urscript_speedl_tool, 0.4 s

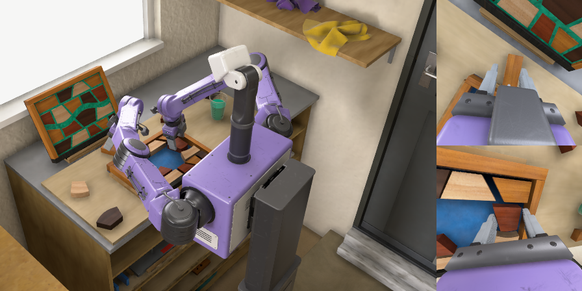R -90 1400 1638, 10 97 23, 40 -25 88, 57. L -335 1380 1588, -42 90 13, 31 0 95, 48. Base. Camera 1457, 3 65 76, 100 -5 0

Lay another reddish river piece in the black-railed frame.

speedl(in_tool([-0.007, 0.022, 0.006, 0.00, 0.00, 0.00]), a=5) # right
rq_move(102) # right
speedl(in_tool([0.000, 0.000, 0.000, 0.00, 0.00, 0.00]), a=5) # left
rq_move(124) # left
set_base([0.000, 0.000, 0.000])
